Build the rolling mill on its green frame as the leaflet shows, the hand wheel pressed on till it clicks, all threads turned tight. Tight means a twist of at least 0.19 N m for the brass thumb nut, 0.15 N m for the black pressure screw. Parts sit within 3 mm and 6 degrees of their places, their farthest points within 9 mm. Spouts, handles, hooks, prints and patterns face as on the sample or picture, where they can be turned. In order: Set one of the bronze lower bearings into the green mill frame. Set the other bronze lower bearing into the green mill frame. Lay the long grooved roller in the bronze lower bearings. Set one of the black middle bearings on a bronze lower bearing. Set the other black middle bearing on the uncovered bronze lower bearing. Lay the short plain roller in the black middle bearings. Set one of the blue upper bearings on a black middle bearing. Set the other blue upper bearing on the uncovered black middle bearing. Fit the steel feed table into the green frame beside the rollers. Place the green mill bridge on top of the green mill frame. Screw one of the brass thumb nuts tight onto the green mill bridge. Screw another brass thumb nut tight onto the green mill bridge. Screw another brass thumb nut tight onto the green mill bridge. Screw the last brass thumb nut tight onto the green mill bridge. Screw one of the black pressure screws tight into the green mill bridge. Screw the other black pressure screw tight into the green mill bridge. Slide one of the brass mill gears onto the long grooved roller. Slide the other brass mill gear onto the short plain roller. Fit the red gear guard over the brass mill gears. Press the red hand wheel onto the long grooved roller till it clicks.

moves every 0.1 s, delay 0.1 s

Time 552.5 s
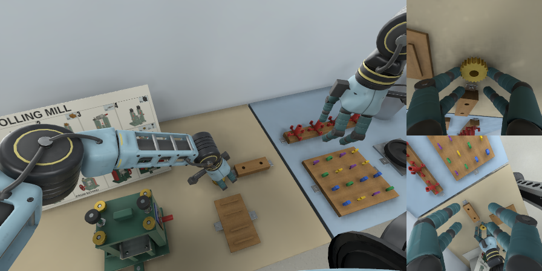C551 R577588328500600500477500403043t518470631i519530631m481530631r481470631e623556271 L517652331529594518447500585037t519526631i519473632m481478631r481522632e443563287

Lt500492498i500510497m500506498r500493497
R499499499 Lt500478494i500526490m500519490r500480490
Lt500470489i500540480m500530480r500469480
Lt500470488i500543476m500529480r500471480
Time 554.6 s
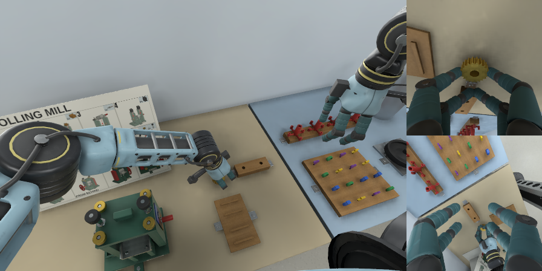C551 R577588328500600500477500403043t518470631i519530631m481530631r481470631e623556271 L517650331529594518447500585035t519526630i519475631m481493627r481505627e443561287

L456459510489476487500t500480494i500531487m500511494r500489493
L439457514485467481500t500478492i500535484m500515491r500485491
L431456516483462479500t500475491i500539481m500518489r500482489
L428456516482460478500t500472489i500542477m500521486r500479486
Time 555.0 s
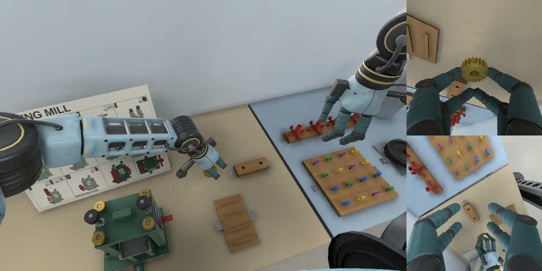C551 R577588328500600500477500403043t518470631i519530631m481530631r481470631e623556271 L507639334536592516432514572034t519525630i519475631m481494626r481505626e428556286

L428457515482459477500t500470487i500545473m500524483r500476483
L428459511481459477500
L427462505480459476500
L427471490478460476500i500544474
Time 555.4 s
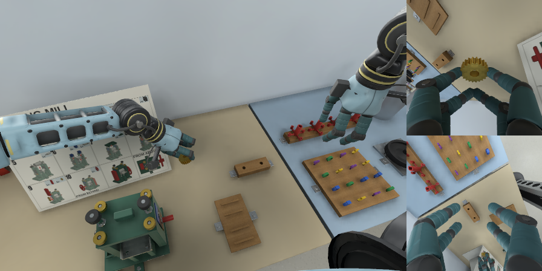C551 R577588328500600500477500403043t518470631i519530631m481530631r481470631e623556271 L485625339550584518416543531033t519525630i519475631m481494626r481504626e406553277

L428481474475461476500
L431491459473464476500
L433496449471466475500
L434499445469469475500
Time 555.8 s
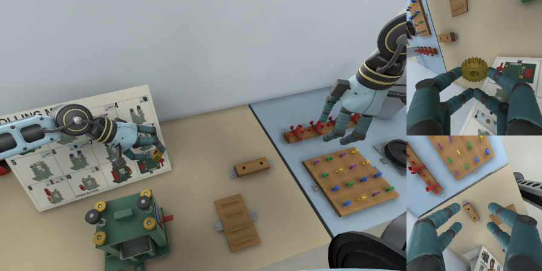C551 R577588328500600500477500403043t518470631i519530631m481530631r481470631e623556271 L463618333562575523427566483033t519525630i519475631m481494626r481504626e388554259

L435500443468470475500
L435501443466472475500
L436502442466472474500
L439504441465473474500
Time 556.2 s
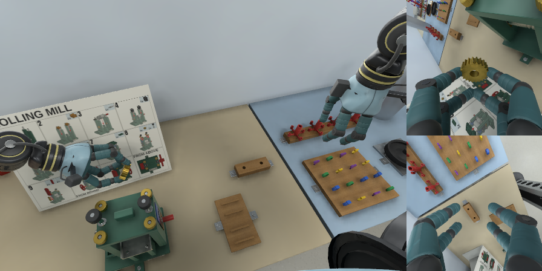C551 R577588328500600500477500403043t518470631i519530631m481530631r481470631e624556272 L443617316574564523459569440033t519525630i519475631m481494626r481504626e378557236

L444507439465473474500
L456515435463475474500
L471524433462476474500
L488532433462479474500
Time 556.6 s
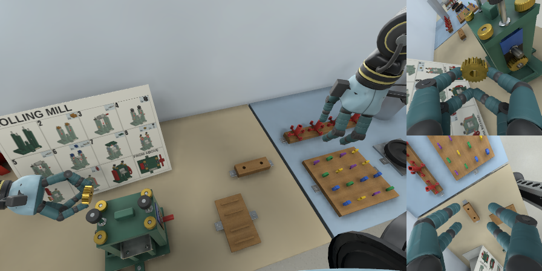C551 R577588328500600500477500403043t518470631i519530631m481530631r481470631e624556272 L426619298583550525499546411033t519525630i519475631m481494626r481504626e376556216

L503535437465481476500
L513527456474487482500t499473489i501542477m500521486r500480486
L518517475t499477492i501536483m500516491r500485491
L515507490493497496500t500480494i501533486m500512494r500489494
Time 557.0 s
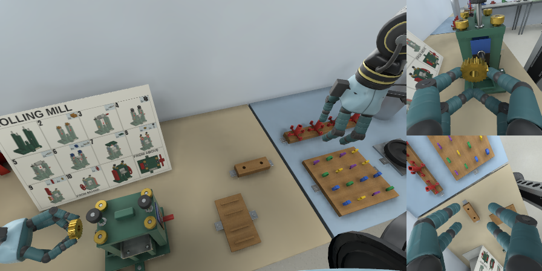C551 R577588329500600500477500403043t518470631i519530631m481530631r481470631e624556272 L425629279589536527527507404034t519525630i519475631m481494626r481504626e377557208

Lt500477492i501537482m500516491r500485491
L504500499t500474491i501540479m500520488r500481488
Lt500471488i501544475m500523484r500478484
Lt500470487i500545473m500525483r500477483
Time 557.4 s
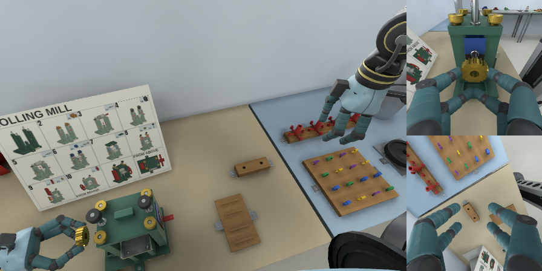C551 R577588329500600500477500403043t518470631i519530631m481530631r481470631e624556272 L428631276590535528529500404034t518525630i519475631m481494626r481504626e377557208

Lm500524483
hold
Li500544474
L501499499
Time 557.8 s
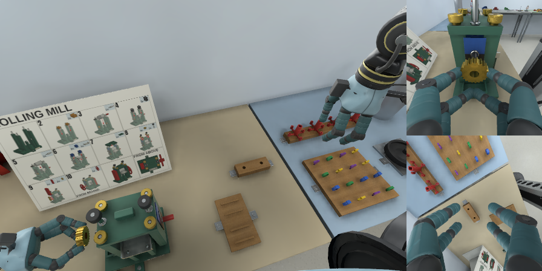C551 R577588329500600500477500403043t518470631i519530631m481530631r481470631e624556272 L428631277590535527529500404033t518525630i519475631m481494626r481504626e377557208

L501500500
hold
hold
L501499499
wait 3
L501500499500500499500
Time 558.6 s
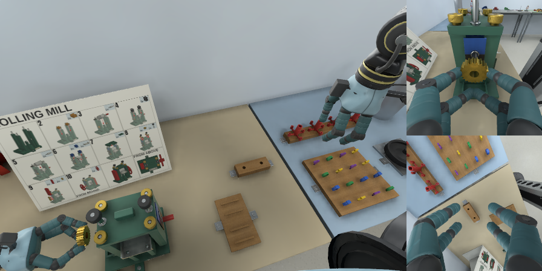C551 R577588329500600500477500403043t518470631i519530631m481530631r481470631e624556272 L429631277590535527529500404033t518525630i519475631m481494626r481504626e377557208

L502500500
L504500500501499498500
L506499500501499498500
L508499500501499498500
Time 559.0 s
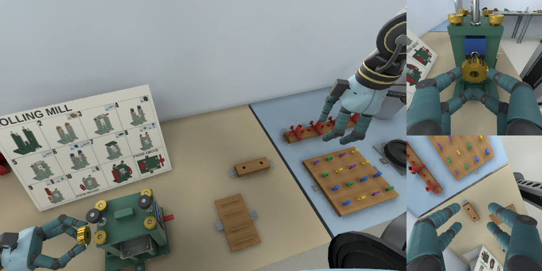C551 R577588329500600500477500403043t518470631i519530631m481530631r481470631e624556272 L429631277590534528530500404033t518525630i519475631m481494626r481504626e377557208

L508500500501499498500
L508500500501499497500
L508500500
L508499501
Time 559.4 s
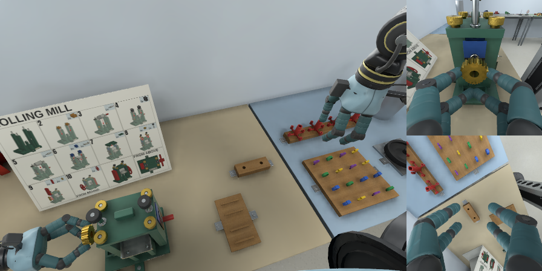C551 R577588329500600500477500403043t518470631i519530631m481530631r481470631e624556272 L432631277590531529531500405033t518525630i519475631m481494626r481504626e377558209

L508499501
L508499501
L508499501
L507500501
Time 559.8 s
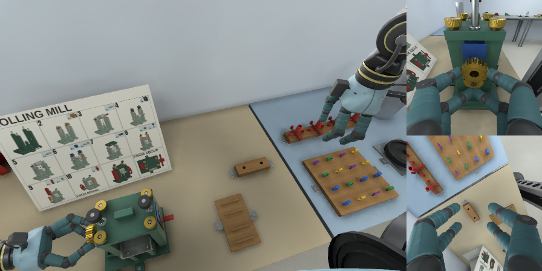C551 R577588329500600500477500403043t518470631i519530631m481530631r481470631e624556272 L434631278591530529531500405033t518525630i519475631m481494626r481504626e377559210

L508499501t501471488i499544474
L508499501i499544474
L508499501i499544474
L507499501i499544474
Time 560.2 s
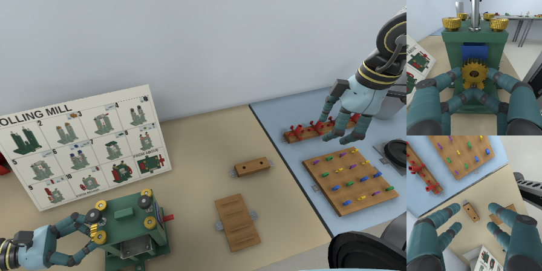C551 R577588329500600500477500403043t518470631i519530631m481530631r481470631e624556272 L436631279591530530531500405033t518525630i519475631m481494626r481504626e377559210

L506499501i499544474
Li498544474
Li498544474
L501499499i498544474
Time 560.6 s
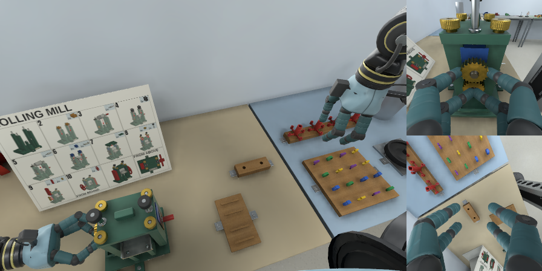C551 R577588329500600500477500403043t518470631i519530631m481530631r481470631e624556272 L438631279591530529531500405033t519525630i519475631m481494626r481504626e377559211

Li498544474
Li498544474
Li498544474
Lt500480493i499532486m500517490r500484490
Lt500495499i500508498m500504498r500496498
Lt500502500i500498500m500498500r500501500
Lt500504500i500497500m500496500r500503500
Lt500506500i500494500m500491501r500509501
Lt500513501i500488500m500479504r500523504
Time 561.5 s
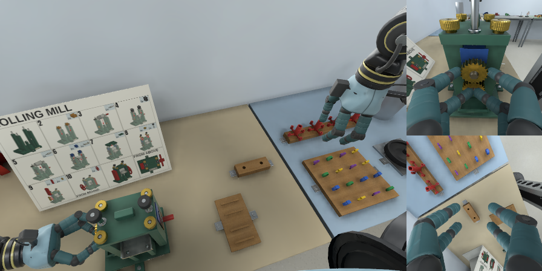C551 R577588329500600500477500403043t518470631i519530631m481530631r481470631e624556272 L438631279591530529531500405040t519528630i519472631m481491626r481507626e377559211

Lt500508501i500492500m500478504r500524504
Lt500502500i500497500m500482503r500520503
hold
Lm500494501r500506501
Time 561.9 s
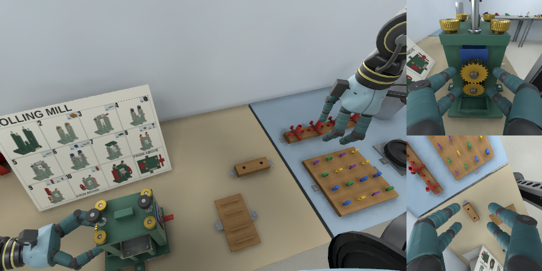C551 R577588329500600500477500403043t518470631i519530631m481530631r481470631e624556272 L438631279591530529531500405056t519536631i519464631m481469631r481530630e377559211

hold
Lm500498500
Lr500501500
Lr500501500
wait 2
L490500496
L479500493
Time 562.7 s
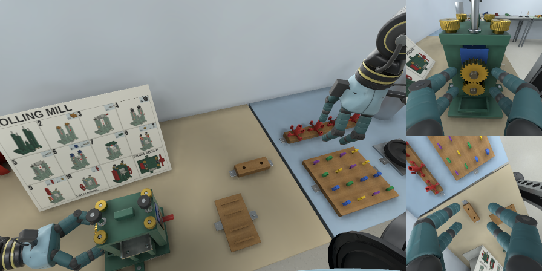C551 R577588329500600500477500403043t518470631i519530631m481530631r481470631e624556272 L438631279591530529531500405054t519535631i519465631m481465631r481535631e377559211

L471500490
L469500490
L477500492
hold
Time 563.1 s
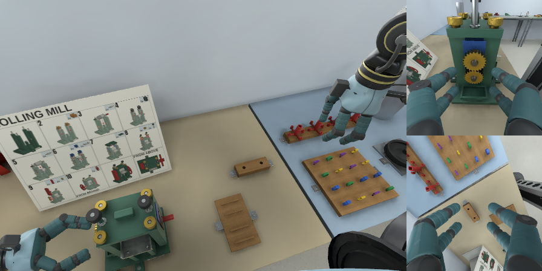C551 R577588329500600500477500403043t518470631i519530631m481530631r481470631e624556272 L430631277591530530531500405054t519535631i519465631m481465631r481535631e377558209

hold
hold
hold
hold
B501505500
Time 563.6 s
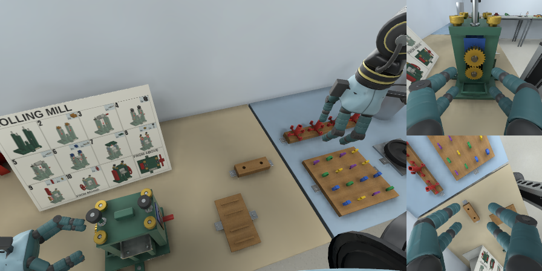C551 R577588329500600500477500403043t518470631i519530631m481530631r481470631e624556272 L427631276591530529531500405054t519535631i519465631m481465631r481535631e377558208

B502515500
L498500499 B504527500
L495501498500500499500 B506537500
B508545500
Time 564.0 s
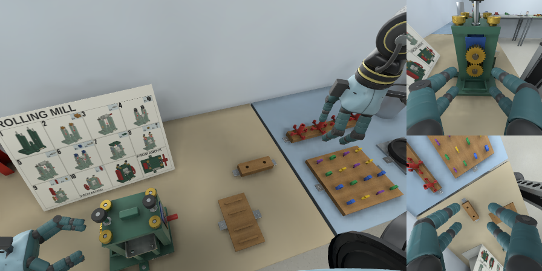C551 R576588329499600500477500403043t518470631i519530631m481530631r481470631e621556272 L426631276591531529531500405054t519535631i519465631m481465631r481535631e375558208

B509552500
B509558500
B510562500
B510563499
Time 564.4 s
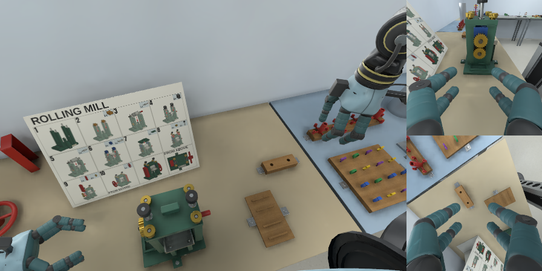C551 R577588329500600500477500403043t518470631i519530631m481530631r481470631e623556272 L427631276591530529531500405054t519535631i519465631m481465631r481535631e377558208

B510562499
B510560500
B509555500
B508549500
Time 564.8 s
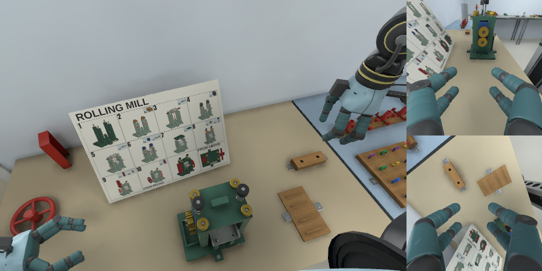C551 R577588329500600500477500403043t518470631i519530631m481530631r481470631e624556272 L428631276591530529531500405054t519535631i519465631m481465631r481535631e378558209

B507541500
B505533500
B503522500
B502511500
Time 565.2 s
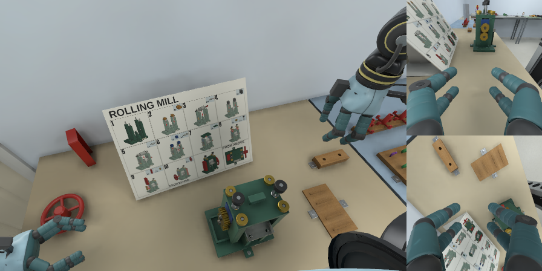C551 R578588329500600500477500403043t518470631i519530631m481530631r481470631e625556272 L428631276591530529531500405054t519535631i519465631m481465631r481535631e378558208

hold
hold
hold
hold
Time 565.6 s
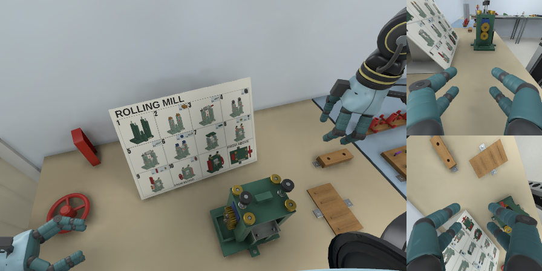C551 R578588329500600500477500403043t518470631i519530631m481530631r481470631e624556272 L428631276591530529531500405054t519535631i519465631m481465631r481535631e377558208

hold
L492496504507504505500t500507500i500493500m500493500r500507500
L487491510514508511500t500511500i500489500m500489500r500511500
L479485517522514518500
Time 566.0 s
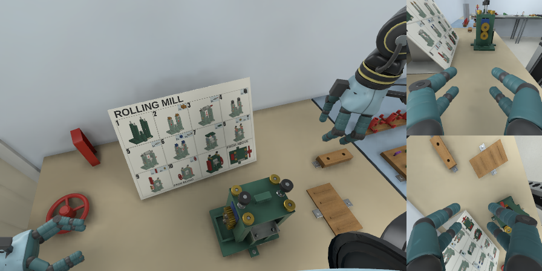C551 R577588329500600500477500403043t518470631i519530631m481530631r481470631e624556272 L427631276591530529530501405056t519536631i519464631m481464631r481536631e377558208

L473480521528517523500
L469478524532520526500r500503500
L467477525534521528500
L467478526535522528500
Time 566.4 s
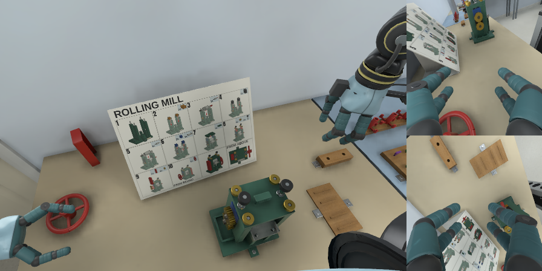C551 R577588329500600500477500403043t518470631i519530631m481530631r481470631e623556272 L419626282587543524510532406075t518546631i519454631m481455631r481545631e377556208

L468479527534523528500
L472482531533524528500
L476486535532526528500
L481490540530529527500
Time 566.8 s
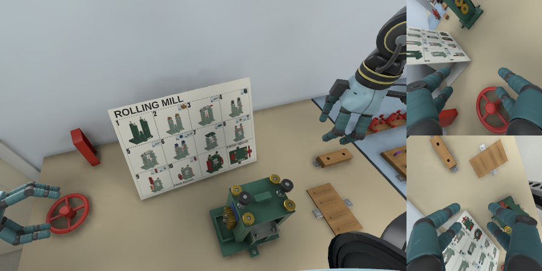C551 R577588329500600500477500403043t518470631i519530631m481530631r481470631e624556272 L409620291577560523473562426076t519546631i519454631m481455631r481546631e377554209

L484493543527532526500
L486495545525534525500
L487496546522536525500e502500550
L487496546520538524500e506500553
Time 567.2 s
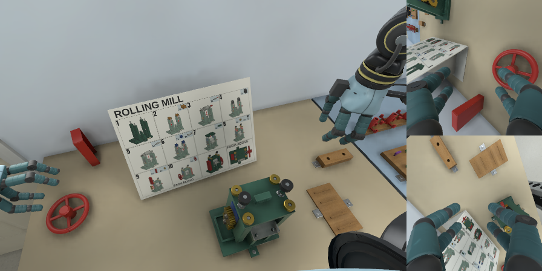C551 R577588329500600500477500403043t518470631i519530631m481530631r481470631e624556272 L402618304564574520435566463076t518546631i519454631m481455631r481546631e376556220

L487495546519539524500e509499554
L487496546518540524500e512497553
L488497545518540524500e514497550
L489497545517540524500
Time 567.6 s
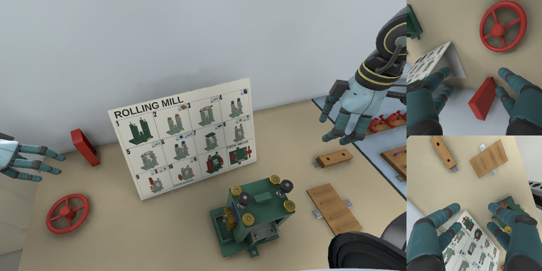C551 R577588328500600500477500403043t518470631i519530631m481530631r481470631e624556272 L397617318550586512414549509076t519546631i519454631m481454631r481546631e378556236

L491496545516540524500
L496495545515541524500
L502495543513541523500
L508495538510538520500
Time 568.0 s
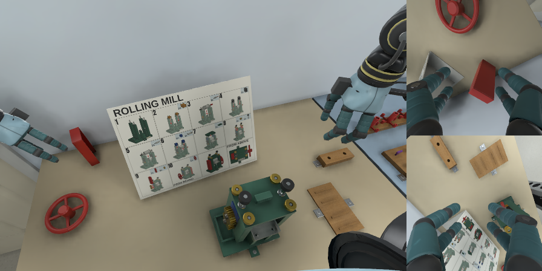C551 R577586328500600500477500403043t518470631i519530631m481530631r481470631e624556272 L393615333532594510418522554076t519546631i519454631m481454631r481546631e383553251

L510495531507532517500
L509497520504521511500
hold
L502500502501504503500
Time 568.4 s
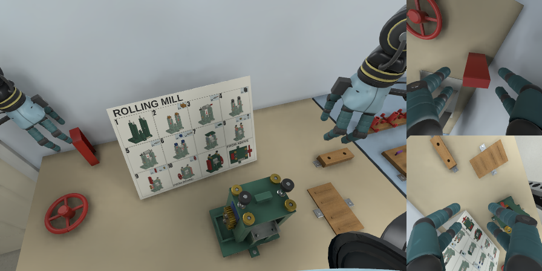C551 R577587328500600500477500403043t518470631i519530631m481530631r481470631e623556272 L395613344517598510442502581076t519546631i519454631m481454631r481546631e390552262

L500500499
hold
hold
L501507501500502500500
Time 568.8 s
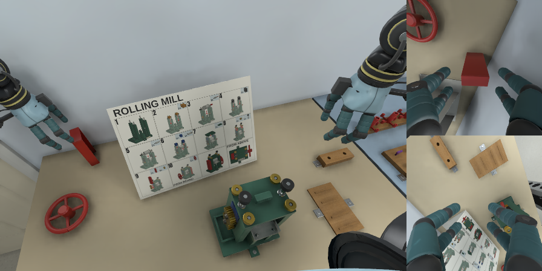C551 R577587328500600500477500403043t518470631i519530631m481530631r481470631e624556272 L396613345515598510445500583076t519546631i519454631m481454631r481546631e391552263

L501515502500503500500
L501522502500504500500
L501525501
L501523500
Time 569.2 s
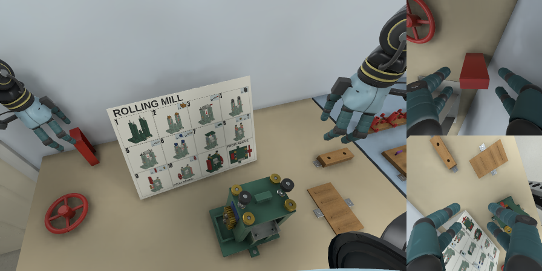C551 R577587328500600500477500403043t518470631i519530631m481530631r481470631e623556272 L396617345515598509447500585076t519546631i519454631m481454631r481546631e392553264

L500519499
L500512499
Lt500493500i500505500m500506500r500494500
Lt500487500i500511500m500512500r500488500
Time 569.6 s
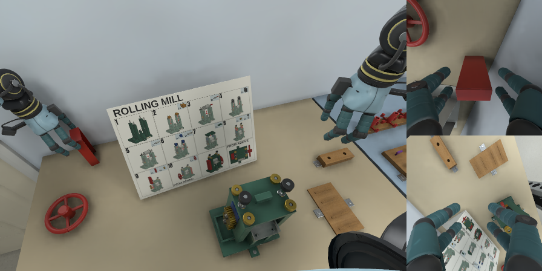C551 R577587328500600500477500403043t518470631i519530631m481530631r481470631e624556272 L396623346515598509448500585076t519546631i519454631m481454631r481546631e393556265

L500501498t500488500i500511500m500512500
Lt500488500i500511500m500512500r500488500
Lt500495500i500512500m500499500r500497500
Lt500495500i500505500m500499500r500501500
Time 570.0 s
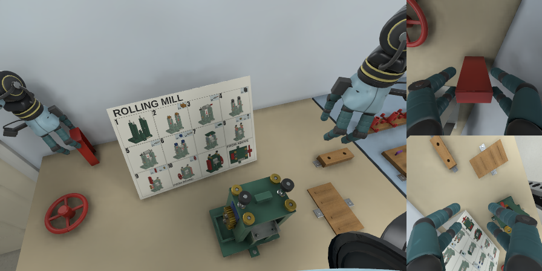C551 R577587328500600500477500403043t518470631i519530631m481530631r481470631e623556272 L396624346515598509448500585052t519532631i519465631m481464631r481536631e393557265

Lt500496500i500506500
Lt500498500i500503499m500505500r500495500
Lt500494498i500511497m500513498r500487498
L500499499t500490497i500518495m500522496r500478496
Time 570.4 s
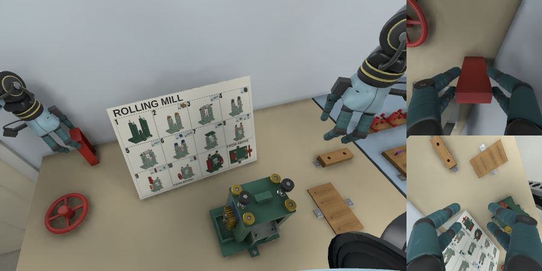C551 R577587328500600500477500403043t518470631i519530631m481530631r481470631e623556272 L396624346515598509448500585039t519527631i519472631m481462631r481537631e393557265

Lt500488496i500520493m500525494r500475494
Li500514495
Lt500496499i500506498m500525495
Lt500511504i500483506m500510500r500490500
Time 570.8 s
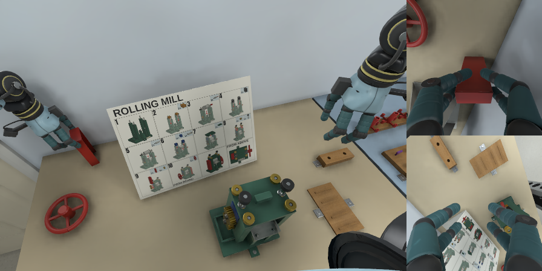C551 R577587328500600500477500403043t518470631i519530631m481530631r481470631e624556272 L396624346515598509448500585009t519516627i519491625m481464631r481535631e393557265

Lm500512500r500489500
Lt500509503m500514500r500487500
Lm500517499r500485499
Li500497500m500518498r500483498
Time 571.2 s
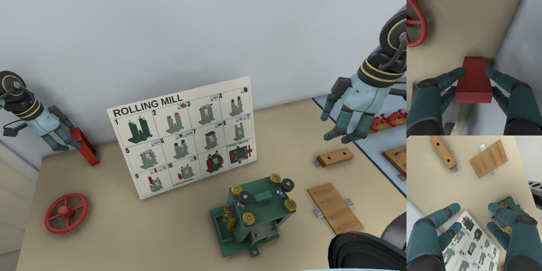C551 R577587328500600500477500403043t518470631i519530631m481530631r481470631e623556272 L396624346515598509448500585032t519525631i519477631m481464632r481536632e393557265

Lm500520497r500481497
Lm500521497r500479496
Lm500523496r500477495
Lm500524495r500475495
Lm500526494r500473494
Lm500527493r500472493
Lm500529493r500470492
Lm500530492r500469491
Lm500531491r500467490
L500499499m500533490r500466489
L500498499m500534489r500464489
L500496499m500536489r500463488
L500495498m500537488r500462487
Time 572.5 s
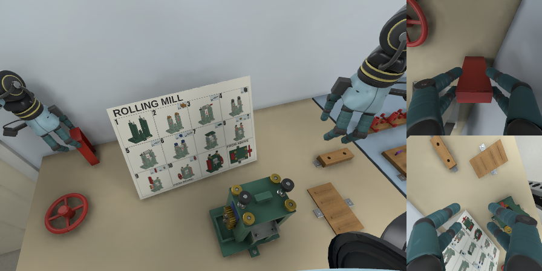C551 R577587328500600500477500403043t518470631i519530631m481530631r481470631e624556272 L396624346515598509448500585036t519526631i519474631m481465632r481535632e393557265

L500493498m500538487r500461486
L501484496m500539486r500459485
L505473492500501499500m500541484r500458484
L517464478500502499500m500542483r500457483
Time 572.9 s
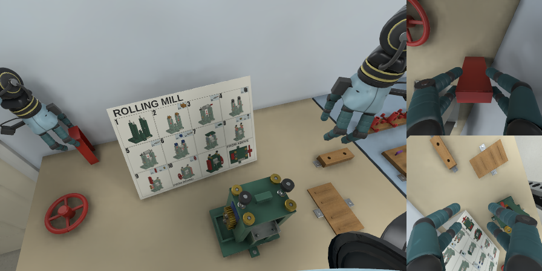C551 R577587328500600500477500403043t518470631i519530631m481530631r481470631e624556271 L396621345515598509448500585036t519526631i519474631m481465632r481535632e393556265

L530459462500503498500r500456483
L540459449499504497500m500543483r500455482
L546460442499505496500m500544482r500454482
L551463440499505496500m500545482r500454481
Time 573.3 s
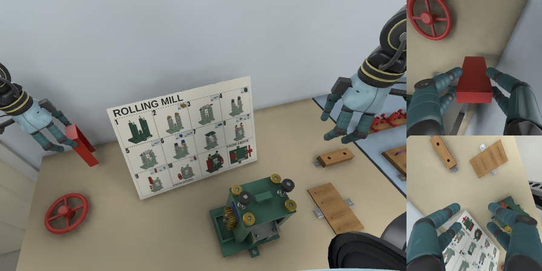C551 R577587328500600500477500403043t518470631i519530631m481530631r481470631e624556271 L406609335517598509451501587036t519526631i519474631m481466632r481535632e386550256

L555467441499505496500
L560474443499506496500m500546481e490490475
L564480445498506496500
L567487447498506495500
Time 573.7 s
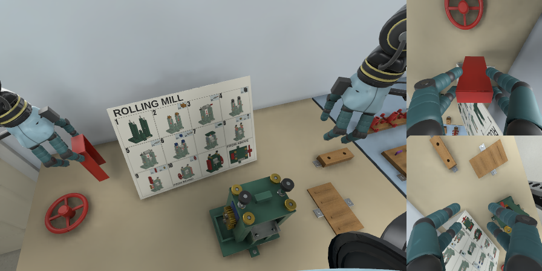C551 R577587328500600500477500403043t518470631i519530631m481530631r481470631e624556272 L423599317520598508455502590036t519526631i519474631m481466632r481535632e380547244

L570493449498505495500
L572498452499505495500
L574502455499505495500
L576508460499506495500
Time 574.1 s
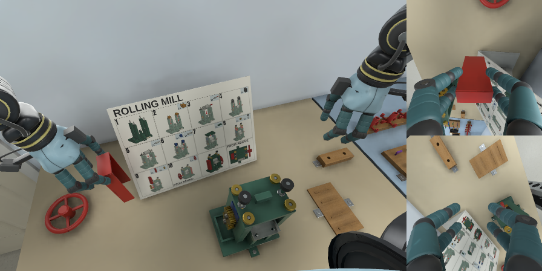C551 R577587328500600500477500403043t518470631i519530631m481530631r481470631e623556272 L445597302524597506460504592036t519526631i519474631m481466632r481535632e380546242

L578512464499505495500e520498540
L579518469499505495500
L579522473499505495500
L579526476500505495500
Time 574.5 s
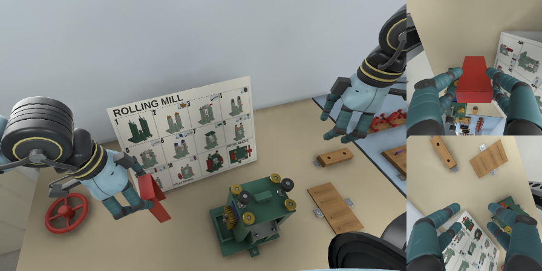C551 R577587328500600500477500403043t518470631i519530631m481530631r481470631e623556272 L470601292528596504466506594036t519526631i519474631m481466632r481535632e385545254

L577528479500505495500
L569529485500504496500
L557529491500503497500
L542525496
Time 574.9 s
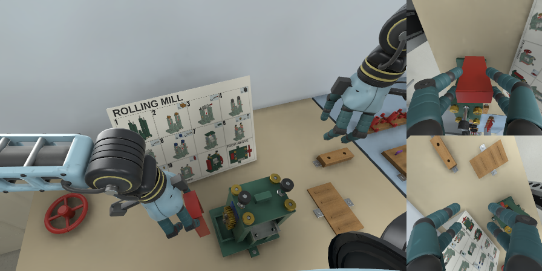C551 R577587328500600500477500403043t518470631i519530631m481530631r481470631e623556272 L493610287532595502471508595036t519526631i519474631m481466632r481535632e399549271

L528521499
L516513500
L508507500
hold
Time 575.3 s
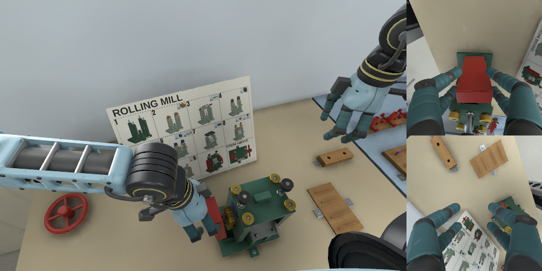C551 R577587328500600500477500403043t518470631i519530631m481530631r481470631e623556272 L502616287533595502472508596036t519526631i519474631m481466632r481535632e408553278

hold
hold
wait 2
L501500499
L502500500
